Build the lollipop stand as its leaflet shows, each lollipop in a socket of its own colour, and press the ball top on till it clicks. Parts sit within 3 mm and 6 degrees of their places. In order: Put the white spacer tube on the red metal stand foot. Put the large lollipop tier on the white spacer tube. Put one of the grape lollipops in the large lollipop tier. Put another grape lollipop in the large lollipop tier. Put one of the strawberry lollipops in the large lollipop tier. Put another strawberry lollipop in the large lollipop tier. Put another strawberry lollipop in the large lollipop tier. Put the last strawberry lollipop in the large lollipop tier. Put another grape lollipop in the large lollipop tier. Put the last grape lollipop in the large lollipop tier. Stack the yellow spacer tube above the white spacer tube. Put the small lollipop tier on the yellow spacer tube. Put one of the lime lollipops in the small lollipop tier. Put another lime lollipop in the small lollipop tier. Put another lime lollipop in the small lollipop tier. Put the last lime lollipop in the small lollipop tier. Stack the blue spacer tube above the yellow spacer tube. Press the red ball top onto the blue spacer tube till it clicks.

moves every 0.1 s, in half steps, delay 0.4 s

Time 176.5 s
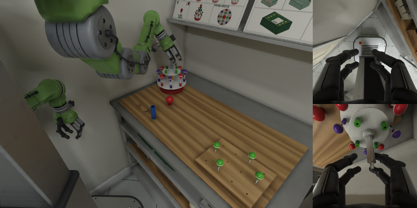C537 R526599487552586501498499600034t518475647i518525646m482519645r482481645e476570415 L394646393500600500600500494029t518523647i518478646m482478646r482522646e343588336

R559514420499496504500r500499500
R547516411500496504500
R538518403500496502500
R528518398498494502500
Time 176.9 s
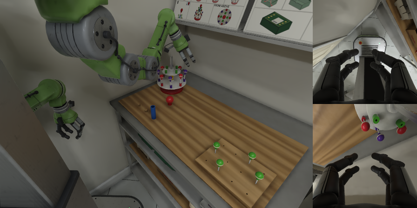C537 R543598475549587502495500600032t518476647i518524646m482523646r482477646e484574408 L394646393500600500600500494029t518523647i518478646m482478646r482523646e343588336

R517518397499494504500
R511520396499496504500
R505520395499496504500
R499518393497496504500
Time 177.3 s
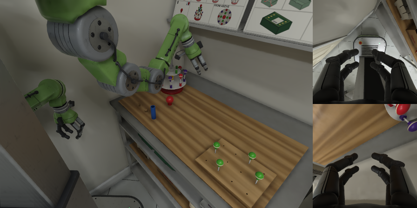C537 R554602457546588504491500600032t518476647i518524646m482524646r482476646e488582396 L394646393500600500600500494029t518523647i518478646m482478646r482522646e343588336

R495518396497496504500
R495520394499496504500
R495520394499496504500
R495518394499496504500
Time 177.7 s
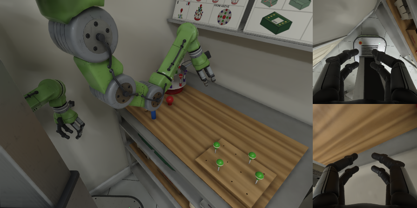C537 R557606434544590506486500599032t518476647i518524646m482524646r482476646e486590381 L394646393500600500600500494029t518523647i518478646m482478646r482523646e343588336

R497518396499496504500
R497520396499496504500
R495522394497494504500
R495522394497496504500
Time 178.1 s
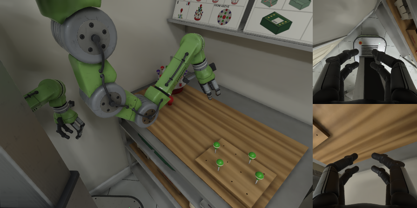C537 R556611412541591507483500599032t518476647i518524646m482524646r482476646e481596367 L394646393500600500600500494029t518523647i518478646m482478646r482523646e343588336

R495522396499496504500
R496524400499496504500
R496530404499496504500
R496532416498496502500
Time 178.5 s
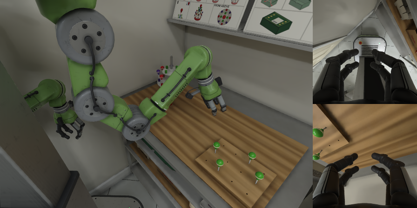C537 R556615389538592508479500598032t518476647i518524646m482524646r482476646e474599357 L394646393500600500600500494029t518523647i518478646m482478646r482522646e343588336

R497534442498496502500
R498536468
R498536486
R500530496
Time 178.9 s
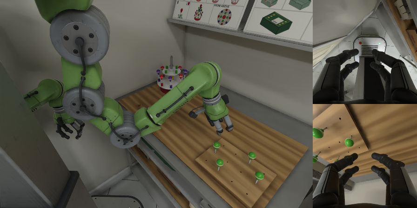C537 R555620367534593510475499597032t518476647i518524646m482524646r482476646e468601351 L394646393500600500600500494029t518523647i518478646m482478646r482522646e343588336

R500516500
hold
hold
hold
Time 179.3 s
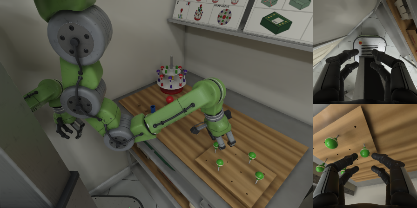C537 R554628359533594510473499596032t518476647i518524646m482524646r482476646e464602350 L394646393500600500600500494029t518523647i518478646m482478646r482523646e343588336

hold
R498500500
Rt500504499i500498500m500498500r500502500
R498500502t500506499i500492500m500492500r500507500
Ri500489500m500489500r500511500
Rt500504500i500495500m500495500r500506500
Rt500499500i500501500m500495500r500504500
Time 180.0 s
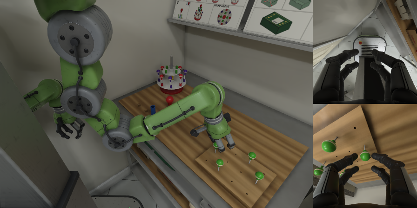C537 R554631359533594510474500596032t518476647i518524646m482524646r482476646e463603350 L394646393500600500600500494029t518523647i518478646m482478646r482523646e343588336

Rt500502499i500496498m500498499r500502499
Rt500504499i500491497m500494498r500505498
Ri500492498
R498494500t500505499
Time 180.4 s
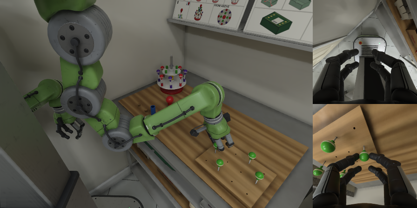C537 R554631359533594510473500596020t518481646i518517647m482515646r482484646e463603350 L394646393500600500600500494029t518523647i518478646m482478646r482523646e343588336

R498476500
R500458502
R500448502
R499446504498498500500
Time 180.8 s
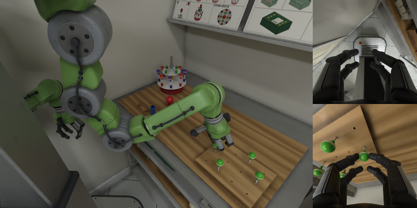C537 R554631359533594510474500596019t518481647i518516646m482511645r482488645e463603350 L394646393500600500600500494029t518523647i518478646m482478646r482523646e343588336

R493450527498494500500
R487454556500490500500
R484458581500486500500
R482464595500484502500
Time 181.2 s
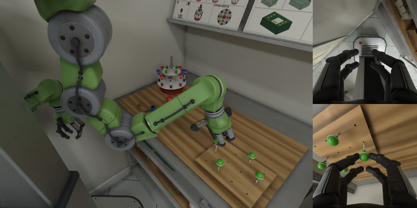C537 R554622359533594509473500596019t518482647i518516647m482510645r482489644e467600350 L394646393500600500600500494029t518523647i518478646m482478646r482523646e343588336

R480470601502484502500
R479474603502482500500
R479476603502482500500
R479478603502482500500
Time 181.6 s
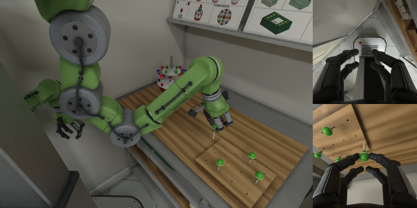C537 R552613370533594511467501594019t518482647i518516647m482510645r482489644e470598352 L394646393500600500600500494029t518523647i518478646m482478646r482523646e343588336

R481478603502484500500
R481478603502484500500
R479478603502482500500
R479478603502482502500
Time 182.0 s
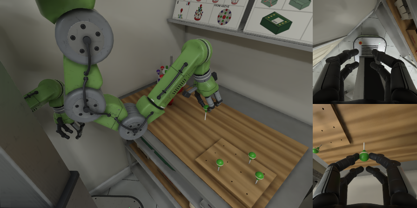C537 R548607393531594515456501590019t518482647i518516647m482510645r482489644e473595357 L394646393500600500600500494029t518523647i518478646m482478646r482523646e343588336

R479478603502484502500
R479476603502484500500
R480476601502482500500
R480478601502482500500
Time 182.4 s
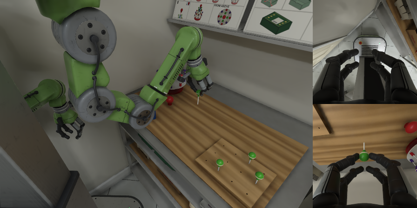C537 R544603415529594518445501583019t518482647i518516647m482510645r482489644e478592366 L394646393500600500600500494029t518523647i518478646m482478646r482522646e343588336

R478478601502482500500
R478476601502484500500
R480476601502484500500
R480478601502482500500
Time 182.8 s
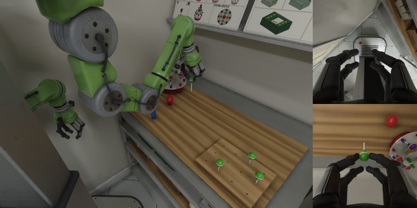C537 R539599438526594522435500576019t518482647i518516647m482510645r482489644e483587378 L394646393500600500600500494029t518523647i518478646m482478646r482523646e343588336

R480478601502482500500
R480478601504484500500
R478480601504484500500
R480484601504484498500
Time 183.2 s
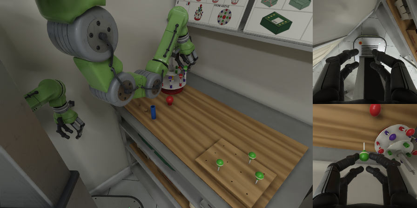C537 R535594461523594524426500568019t518482647i518516647m482510645r482489644e486580393 L394646393500600500600500494029t518523647i518478646m482478646r482523646e343588336

R483492591502484498500
R485502574502486500500
R491514543504492500500
R496522519
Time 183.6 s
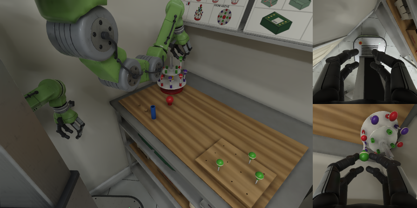C537 R530591483519594527418500558019t518482647i518516647m482510645r482489644e488570407 L394646393500600500600500494029t518523647i518478646m482478646r482523646e343588336

R500516502
hold
hold
hold
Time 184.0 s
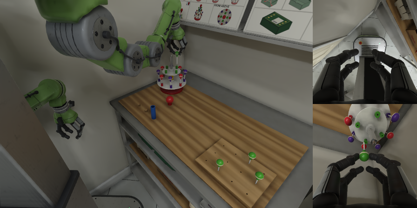C537 R527591499517594528413501550019t518482647i518516647m482510645r482489644e488562416 L394646394500600500600500494029t518523647i518478646m482478646r482523646e343588336

hold
R500498500
R498500502
R498502502
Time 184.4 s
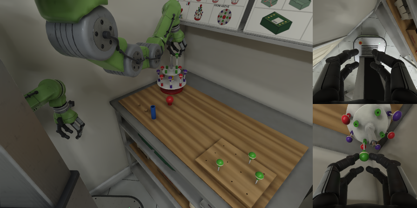C537 R527594500517594530413500550019t518482647i518516647m482510645r482489644e487563416 L394646393500600500600500494029t518523647i518478646m482478646r482523646e343588336

R498506500500498500500
R498508498
R498508498502500500500
R498508496502500498500
R498510496502500498500
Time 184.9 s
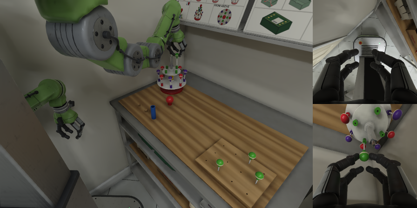C537 R527594501517594530413500550019t518482647i518516647m482510645r482489644e487563416 L394646393500600500600500494029t518523647i518478646m482478646r482523646e343588336

R498510496502500498500
R498510496502500498500
R498510496
hold
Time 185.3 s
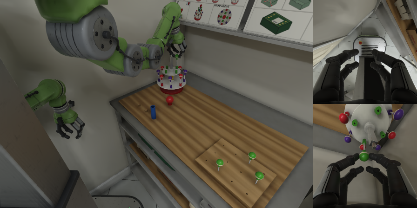C537 R527596501517594530413500549019t518482647i518516647m482510645r482489644e487564415 L394646393500600500600500494029t518523647i518478646m482478646r482523646e343588336

R498500498
hold
hold
hold
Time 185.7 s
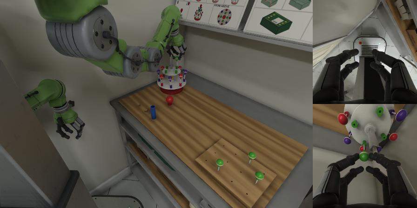C537 R527599501519593531413501549019t518482647i518516647m482510645r482489644e486567414 L394646393500600500600500494029t518523647i518478646m482478646r482522646e343588336

Rt500503499i500496499
Rt500501500i500499500
Rt500499500i500501500m500501500r500499500
R500494498t500498500i500502500m500502500r500498500
R500478496t500498500i500502500m500503500r500497500
R503460492500502500500t500497500i500503500m500504500r500496500
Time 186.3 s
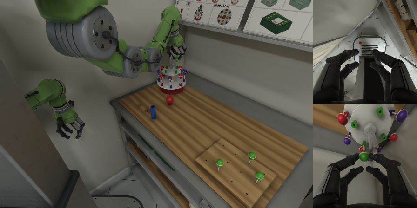C537 R527599501519593531413501549019t518482647i518517647m482510645r482489644e486567414 L394646393500600500600500494029t518523647i518478646m482478646r482523646e343588336

R518462470500506500500t500496500i500505500m500510501r500491501
R538474447500508502500t500497500m500510502r500491502
R551492427498510502500m500509502r500492502
R560502418498512502500m500505501
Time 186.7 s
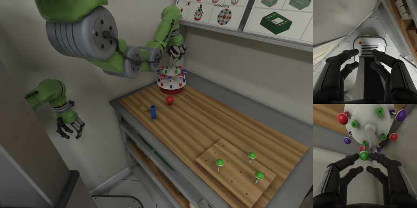C537 R527598501519593531413501549023t518480647i518519647m482511645r482488644e486566414 L394646393500600500600500494029t518523647i518478646m482478646r482523646e343588336

R562512414496512502500
R562518414496512502500
R558520412496514502500m500501500r500499500
R553520409498514502500
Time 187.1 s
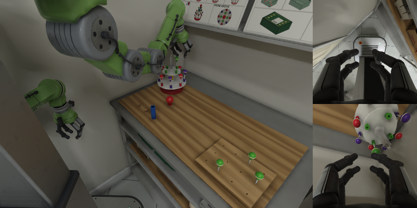C537 R534592491520593530416500554031t518476647i518523647m482521646r482479646e490568410 L394646393500600500600500494029t518523647i518478646m482478646r482522646e343588336

R547518408498512502500
R542518404496512502500
R538518403496512502500
R536518403498514502500
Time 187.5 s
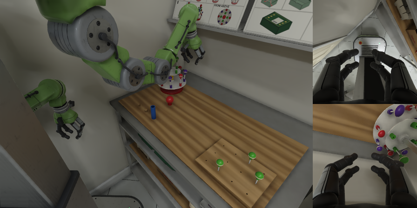C537 R547596473521594527421500562032t518476647i518523647m482523647r482477646e495574400 L394646393500600500600500494029t518523647i518478646m482478646r482522646e343588336

R532520401498514502500
R528520400496512502500
R526520398496512502500
R524518398496512502500
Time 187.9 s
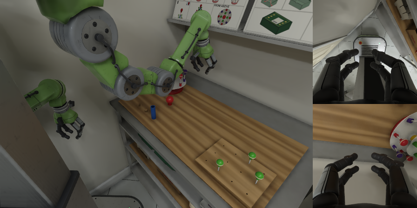C537 R557600452521595524427499569032t518476647i518523647m482524647r482476647e497579389 L394646393500600500600500494029t518523647i518478646m482478646r482522646e343588336

R522518399496512502500
R521518397498512500500
R521518397498514500500
R520518399496514502500
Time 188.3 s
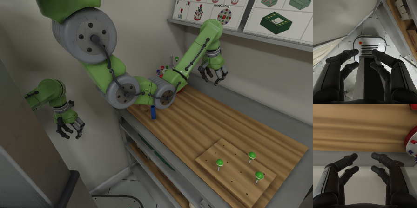C537 R564604431522595521434498575032t518476647i518523647m482524647r482476647e497585378 L394646393500600500600500494029t518523647i518478646m482478646r482523646e343588336

R520518399496512502500
R520520399496512502500
R522520399498512502500
R522518399498512502500
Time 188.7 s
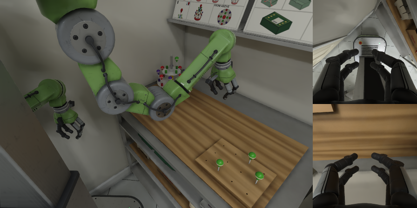C537 R569609409523596518441499581032t518476647i518523647m482524647r482476647e496589368 L394646393500600500600500494029t518523647i518478646m482478646r482523646e343588336

R519518397496514502500
R520520399496514502500
R520522399496512500500
R520524401498512500500
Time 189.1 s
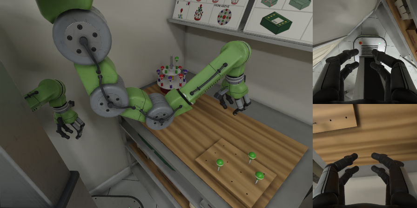C537 R574613387522596515449499586032t518476647i518523647m482524647r482476647e495590360 L394646393500600500600500494029t518523647i518478646m482478646r482523646e343588336

R519528407498512500500
R516532417498512500500
R509534444498508500500
R504534469498506500500
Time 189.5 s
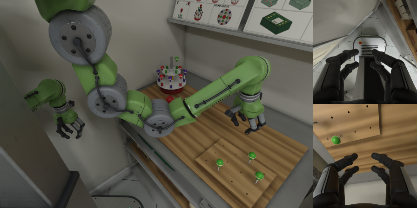C537 R579618365521597511457499590032t518476647i518523647m482524647r482476647e496591352 L394646393500600500600500494029t518523647i518478646m482478646r482522646e343588336

R501532488
R498528498
R498518502
hold
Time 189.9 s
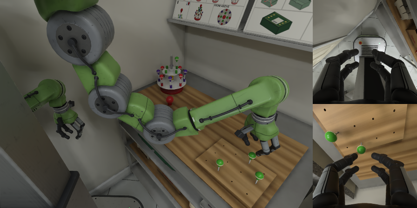C537 R582625348521597509464499593032t518476647i518523647m482524647r482476647e497592347 L394646393500600500600500494029t518523647i518478646m482478646r482523646e343588336

R498498500
hold
hold
hold
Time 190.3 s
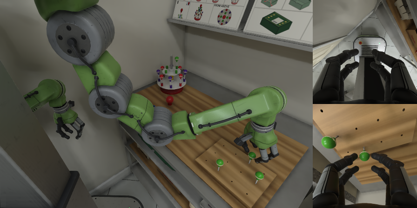C537 R583631347521597508465500594032t518476647i518523647m482524647r482476647e496594347 L394646393500600500600500494029t518523647i518478646m482478646r482522646e343588336

hold
hold
R498498500
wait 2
Rt500506500i500494500m500494500r500505500
Rt500511500m500489500r500511500
R498496498t500506500i500494500
Rt500506500i500494500m500495500r500505500
R498498500t500503499i500495498m500498499r500502499
Rt500506498i500492497m500496498r500504498
